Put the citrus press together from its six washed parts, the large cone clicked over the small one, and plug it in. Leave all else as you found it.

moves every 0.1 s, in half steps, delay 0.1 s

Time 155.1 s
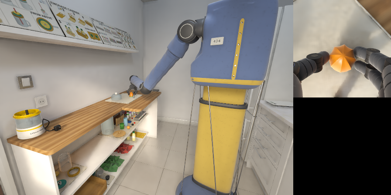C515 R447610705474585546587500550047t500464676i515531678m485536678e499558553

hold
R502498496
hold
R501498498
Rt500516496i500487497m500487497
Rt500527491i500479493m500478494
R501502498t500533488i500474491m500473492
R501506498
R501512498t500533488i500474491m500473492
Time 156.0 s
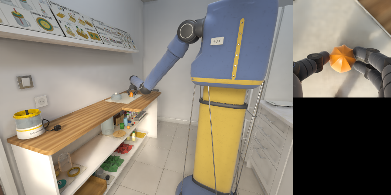C515 R447611705474585546587500550044t500465676i515530677m485535678e499558553

R501516498
R503522499
R503528499
R503528499
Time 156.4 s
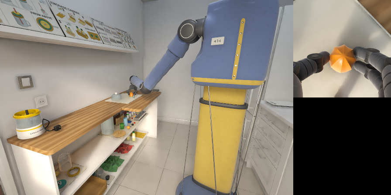C515 R447611705474585547587499550044t500466676i515530677m485535677e499557553

hold
hold
R503516497t500529490i500479493m500477494
R503506497t500523493i500483495m500482496
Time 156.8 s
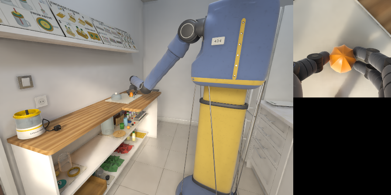C515 R447611705474585547587499550044t500466676i515530677m485535677e499557553

R505496498t500520494i500485496m500484496
R505484498t500518495i500487497m500486497
R505466498t500516496i500488498m500487498
R504448495t500515496i500489497m500488497
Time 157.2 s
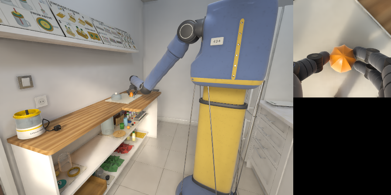C515 R447609705474585546587500550045t500465676i515530678m485535678e499558553

R507440485t500514497i500489497m500488498
R509444471t500513497
R513454453i500490497m500489498
R517470438
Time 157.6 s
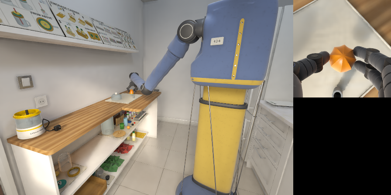C515 R449597700474585546587500550045t500465676i515530678m485535678e502561551

R516480439t500513497
R512484449
R507490470
Rt500512497i500491498m500490498
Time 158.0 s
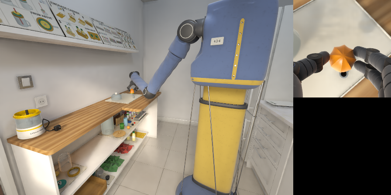C515 R451594690474585546587500549045t500465676i515530678m485535678e508567545

hold
hold
hold
hold
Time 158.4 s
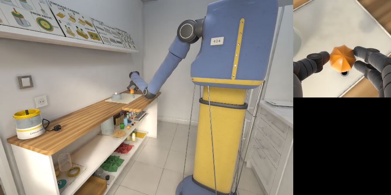C515 R451595690474585546587500550046t500465676i515530678m485535678e508567545

R493484477500496500500
R479472453500492500500
R461470425502490501500
R448476402500486500500
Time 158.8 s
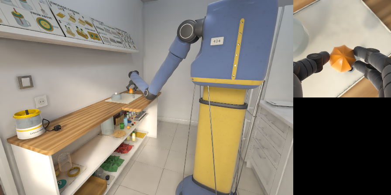C515 R447591681472585545585500553046t500465676i515531678m485535678e511570542

R441482388500484500500
R442482390500482500500
R438482389497482501500
R440482389497482501500
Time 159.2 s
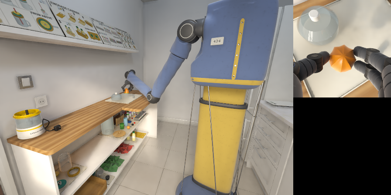C515 R434588658467585542578499563046t500465676i515531678m485535678e517576535

R440480389499482502500
R440482389500482500500
R441480392498482499500
R442482390497482501500
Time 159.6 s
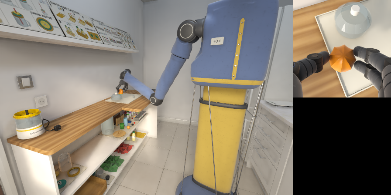C515 R421585635463585538569498572046t500465676i515531678m485535678e524579534

R440480389497482501500
R440480389497482501500
R440478389497482501500
R442478390497482501500
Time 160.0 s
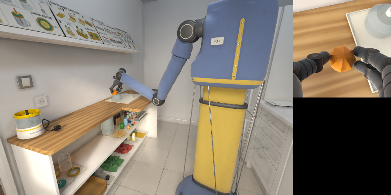C515 R408582611458585532560499580046t500465676i515530678m485535678e526579535

R440478389499482502500
R440478389499482502500
R440478389497482501500
R442478390497482501500
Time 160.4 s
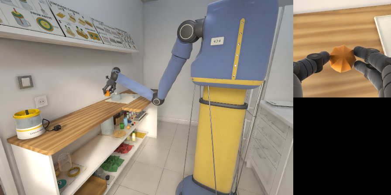C515 R395579588455585527550499587046t500465676i515530678m485535678e524578536

R442478390497482501500
R440478389499482502500
R440476389499482502500
R442478390499484502500
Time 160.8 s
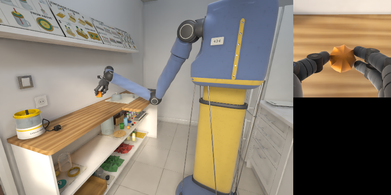C515 R382576564451585521539499592046t500465676i515530678m485535678e517576533

R443478393498484499500
R441478392497482501500
R441476392499482502500
R442478390499482502500
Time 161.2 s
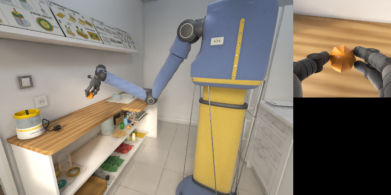C515 R369573541450585515528499596046t500465676i515530678m485535678e507573526

R443476393499482502500
R443478393497482501500
R444478396499484502500
R444478396499482502500
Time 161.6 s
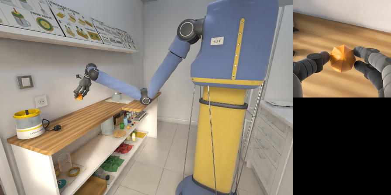C515 R356569518448585509516499599046t500465676i515531678m485535678e496570513

R444480396499476502500
R445480394497474501500
R449484400499482502500
R450486407
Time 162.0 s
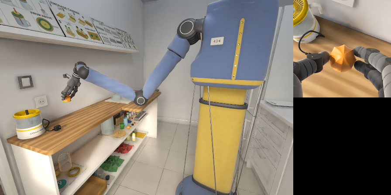C515 R343567495448585501500500600046t500465676i515531678m485535678e487565494

R452488412499498502500
R454488413
R455490411
R455492411
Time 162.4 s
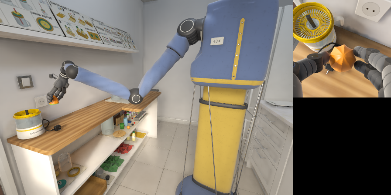C515 R332565476448585500500499600046t500465676i515531678m485535678e479558482

R455492411
R456494414
R464494429
R474494446
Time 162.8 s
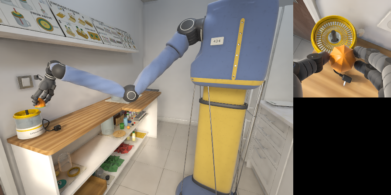C515 R322565458448585500499499600046t500465676i515531678m485535678e472549469

R486494472
R498494490
hold
hold
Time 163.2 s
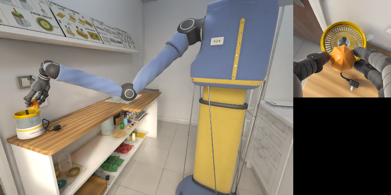C515 R320565454447585500499500600046t500465676i515531678m485535678e471547465

hold
hold
R505496502
R505496504
hold
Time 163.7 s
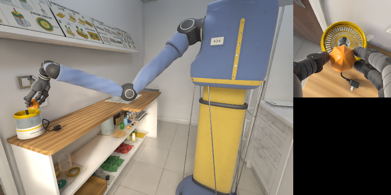C515 R320565454447585500499500600046t500465676i515531678m485535678e472547465

hold
hold
R486496502
R468496503
R457496503501498498500
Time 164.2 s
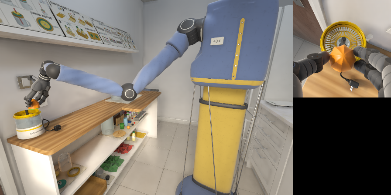C515 R318565455447585500499500600046t500465676i515531678m485535678e470544463

R457496503
R459496503
R468498503
R481504503
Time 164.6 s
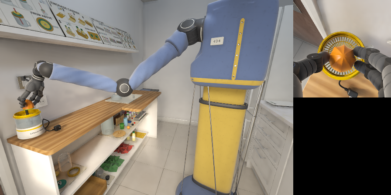C515 R308566455448586500498499600046t500465676i515531678m485535678e464536460

R493510501
R501512503502500501500
R504512502
R504512502
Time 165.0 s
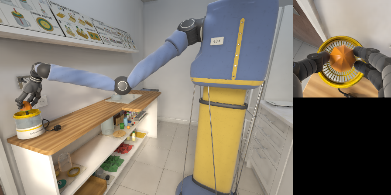C515 R306569455448586500498499600046t500465676i515531678m485535678e463535460

R504510502
R504504502
hold
hold
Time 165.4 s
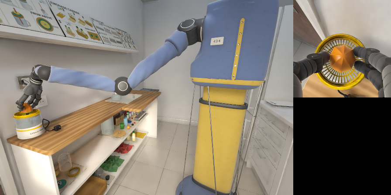C515 R306572455448586500498499600046t500465676i515531678m485535678e464536459

hold
hold
R504508502
R504520502
R504526502
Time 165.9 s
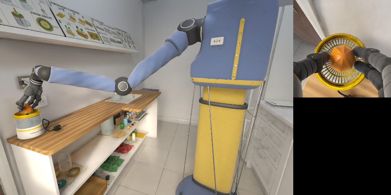C515 R306574455448586500498499600046t500465676i515531678m485535678e465536459

R504522502
R504512502
hold
hold
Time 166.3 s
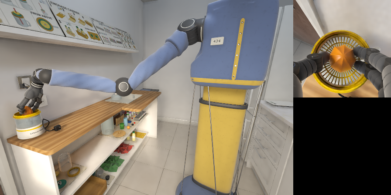C515 R306577455448585500498499600046t500465676i515531678m485535678e465537458

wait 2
Rt500506499i500495499m500494499
Rt500499500i500499500m500499500
R504498502t500498500i500502500m500502500
R504492502t500498500i500503500m500503500
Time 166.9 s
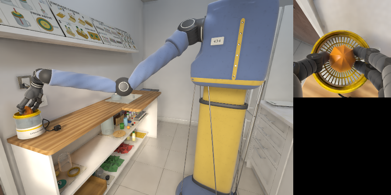C515 R306577455448585500498499600047t500463676i515531678m485536678e465537458

R506474501t500497500i500504500m500504500
R508450501t500494500i500510500m500506500e489488510
R510432502t500495500i500508500m500504500e484484515
R509426504m500502500e480478515
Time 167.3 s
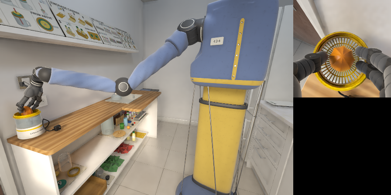C515 R307571455448585500498498600058t500459676i515538678m485541678e464537460

R508436501
R506448501
R504470500
hold
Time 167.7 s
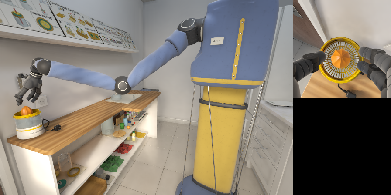C515 R307560455448585501498498600062t500457676i515541678m485542678e462535463

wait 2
R504494502
hold
R504494502
R504494502
hold
R504494502
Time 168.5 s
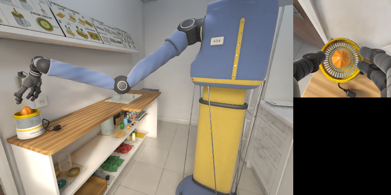C515 R307559455448586500498498600062t500457676i515541678m485542678e462534463

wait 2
R510496516t500492500i500509500m500508500
R517498534499502502500t500483500i500517500m500517500
R531502562499506502500t500476500i500524500m500524500
R542506583500508500500t500474500i500527500m500527500
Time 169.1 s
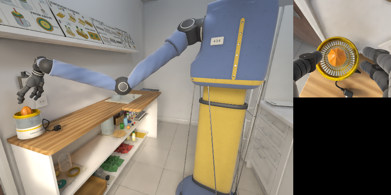C515 R310560462448585501500499600091t500442677i515556678m485556679e464539467

R551508605502510501500t500473500i500528500m500526500
R555510617502512501500t500478501i500525499m500521500
R557510620500512500500t500487501i500516499m500517499
R556510620500512500500t500492500m500509499
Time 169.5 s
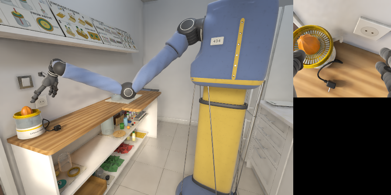C515 R321562485447585505508499600151t500413677i515588678m485585679e471550480

R557510620502512501500t500495499
R557510620502512501500t500497499
R557510620502512501500
R557512620502512501500
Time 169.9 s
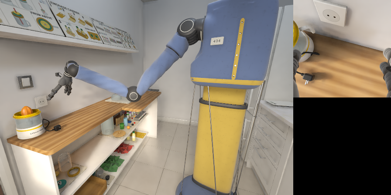C515 R333565511446584509516499599152t500409677i515589678m485589678e479558494

R556512618502512501500e533528554
R556512620502514501500
R557512622502514501500
R557510620500512500500
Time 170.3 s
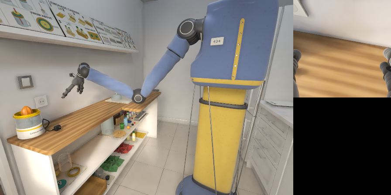C515 R344569536446583514525499597152t500409677i515589678m485589678e488565504

R558510619500512500500
R556510618502512501500
R557512620502512501500
R557512620502512501500
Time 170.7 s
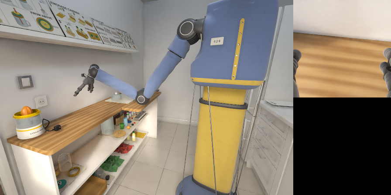C515 R356571562447583518532500595152t500409677i515589678m485589678e494569510

R557512620502514501500
R556510618502514501500
R557510620502514501500
R556512618502512501500
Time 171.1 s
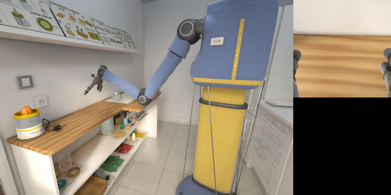C515 R368575587448582523540500591152t500409677i515589678m485589678e497570512

R556512620504514502500
R557512620504514502500
R557512620502516501500
R557514620502518501500
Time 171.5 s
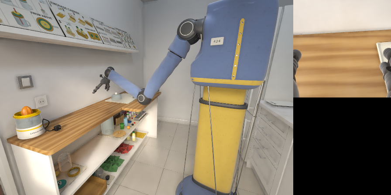C515 R379578612449581528549500587152t500409677i515589678m485589678e496569515

R555516617501520503500e486486520
R555518615503520503500e485484519
R553518612504516502500
R551520606502512501500
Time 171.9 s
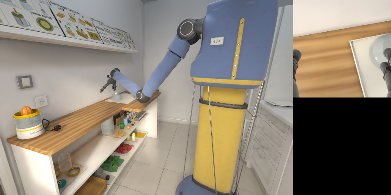C515 R390582637452581535559500581152t500409677i515589678m485589678e493567519

R550524604502512501500
R550526604504514502500
R549532601504518502500
R546532598504518502500
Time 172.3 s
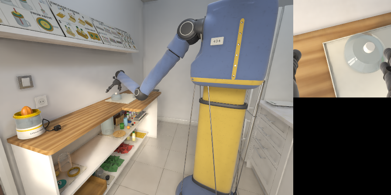C515 R400588659455580540566501575152t500409677i515589678m485589678e489562524

R539530579504516502500
R528522559504514502500
R515512529
R505500509
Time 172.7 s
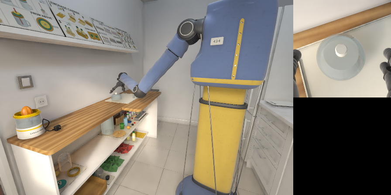C515 R407594673457579544573500569152t500409677i515589678m485589678e487559528

hold
R501496498500502500500
hold
hold
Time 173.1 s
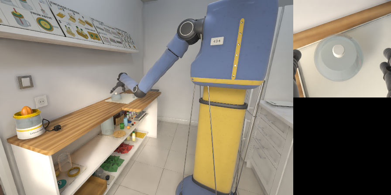C515 R407594673458579545573500568152t500409677i515589678m485589678e487559529

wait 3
R501498498
hold
hold
R503496499
